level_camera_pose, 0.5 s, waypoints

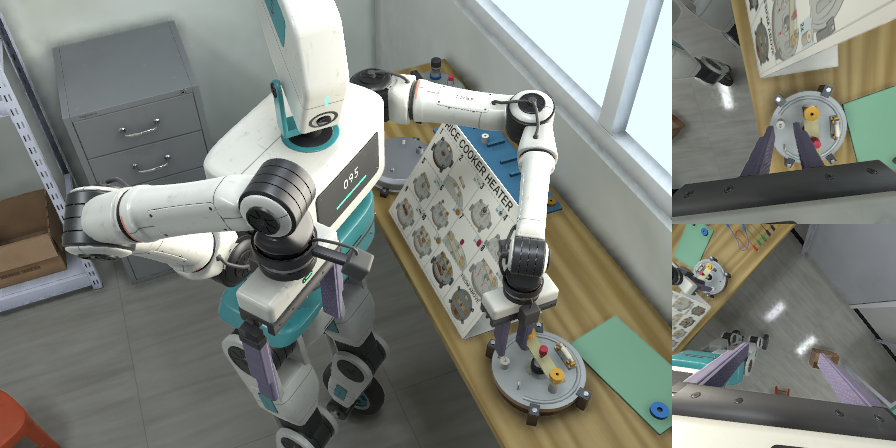R -87 749 507, 0 100 0, -54 0 -84, 128. L 268 1191 795, 0 100 0, 94 0 33, 35. Base. Camera 1299, -4 72 69, 100 6 0
R478687377500600500446500416128 L567798449500600500594500533035 B500500500

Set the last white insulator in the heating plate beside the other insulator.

L587782465500600500594500533035
